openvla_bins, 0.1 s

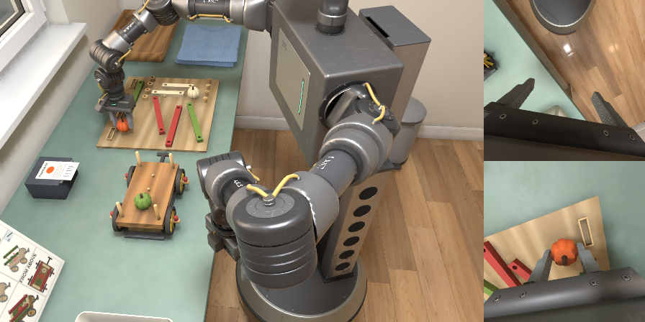R -429 -135 1440, 0 70 72, -99 -12 12, 48. L -29 222 928, 0 69 72, 62 57 -55, 110. Base. Camera 1761, 0 -69 -72

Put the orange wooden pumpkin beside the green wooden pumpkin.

133 124 109 128 126 127 89 128 128 128 128 128 128 255 128 128 128
